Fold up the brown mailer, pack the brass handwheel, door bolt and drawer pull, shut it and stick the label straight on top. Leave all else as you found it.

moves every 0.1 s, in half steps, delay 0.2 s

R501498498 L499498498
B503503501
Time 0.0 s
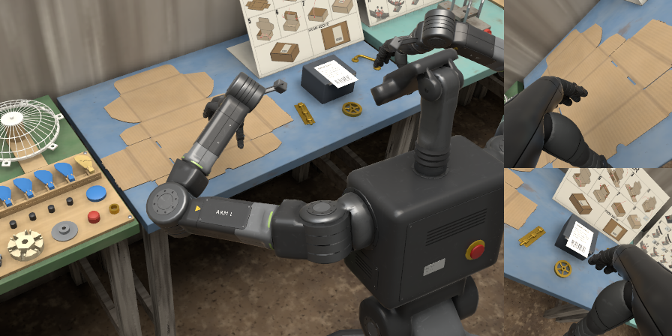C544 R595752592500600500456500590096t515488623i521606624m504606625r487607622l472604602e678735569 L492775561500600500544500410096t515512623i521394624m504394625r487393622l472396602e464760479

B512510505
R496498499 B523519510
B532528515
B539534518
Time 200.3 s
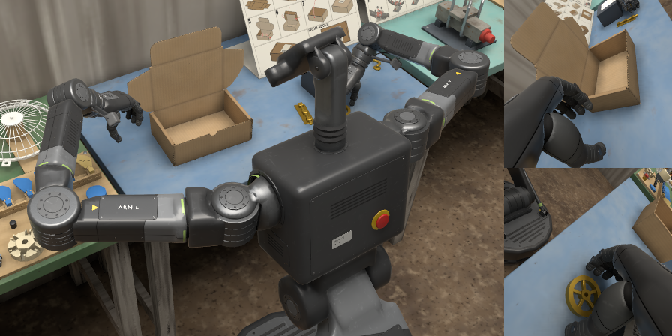C544 R572802618496600501428498430081t515498624i521594625m504594625r488595622l472596607e640743583 L430767551510598514442518421050t515486624i521421625m504420626r488421622l473418609e413736451

Rt500513500i500488500m500488500r500489500l500489502
Rt500514500i500488500m500488500r500489500l500489501
Rt500514501i500488500m500488500r500488500l500489500
Rt500514501i500495500m500495500r500495500l500495500
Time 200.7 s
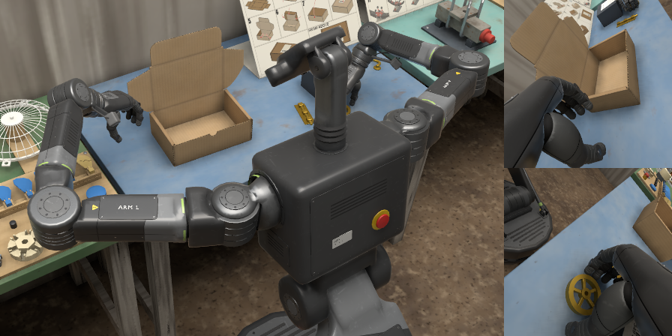C544 R572802619496600501428498430068t515501624i521584625m504584625r488586622l472586609e640743583 L430767551510598514442518421050t515486624i521421625m504420626r488421622l473418609e413736451

Rt500513500i500495500m500496500r500495500l500496500
hold
Rt500501500i500499500m500499500r500496500l500498500
Rt501505500i500496499m500498499r500495500l500495500
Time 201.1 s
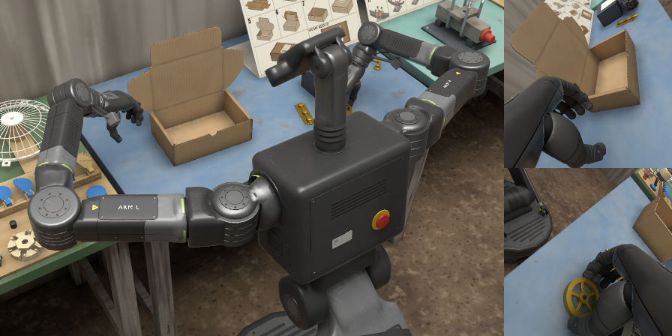C544 R572802619496600501428498430054t515507624i521576626m504576626r488576622l472577609e640743583 L430767551510598514442518421050t515486624i521421625m504420626r488421622l473418609e413736451

Rt501511500i500494499m500497499l500496500
Rt501516499i500493499m500496499
hold
Rt501517499i500493499m500496499r500498500l500498500
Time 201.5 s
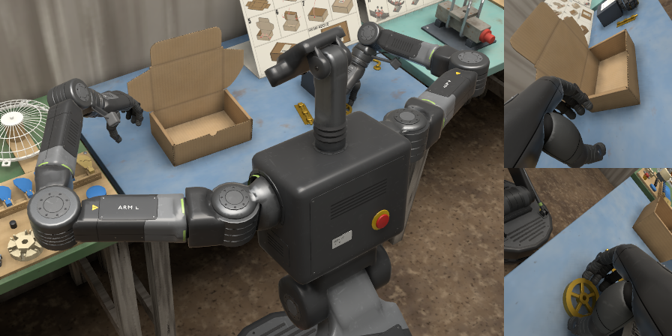C544 R572802619496600501428498430052t515507624i521575625m504575625r488571622l472573609e640743583 L430767551510598514442518421050t515486624i521421625m504420626r488421622l473418609e413736451

Rt501518499i500492499m500495499r500497500l500497500
hold
Ri499492499r500498500
Rl500499500
R501500496
R501494496
R502490493
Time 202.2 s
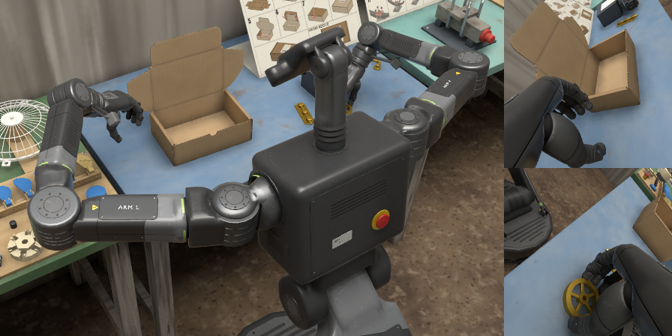C544 R572802619496600501428498430052t515507624i521574625m504574625r488568622l472570609e640743583 L430767551510598514442518421050t515486624i521421625m504420626r488421622l473418609e413736451

R502484493
R503482495
R501482496
R501474489
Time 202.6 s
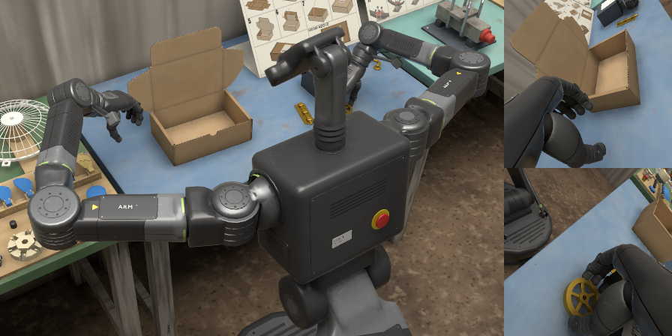C544 R572801618496600500429497430051t515508624i521575626m504575625r488568622l472570609e641743582 L430767551510598514442518421050t515486624i521421625m504420626r488421622l473418609e413736451

R500466485
R502462483
R495460481
R466452476500502500500
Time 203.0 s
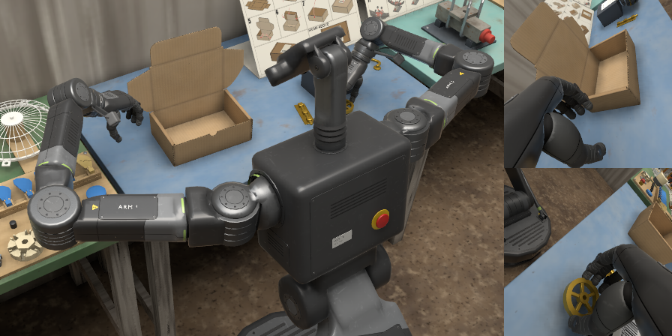C544 R573796616496600500429497430051t515508624i521575626m504575625r488568622l472570609e642742581 L430767551510598514442518421050t515486624i521421625m504420626r488421622l473418609e413736450

R438448471500506500500e481484515
R421446468502508499500
R414448467502508499500
R412456466500506500500
